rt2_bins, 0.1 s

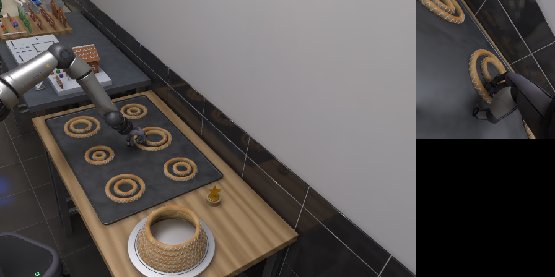R 472 -441 6, 0 0 -100, 82 -57 0, 14, tips 14 21 91, 14 58 91, 6 36 62, -8 34 55. Base. Camera -652 -1095 1022, 77 23 -60, 35 -93 9

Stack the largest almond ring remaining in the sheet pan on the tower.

0 128 128 128 128 128 128 211 128 128 128 128 128 128 128 128 128 128 128 128 128 128 128
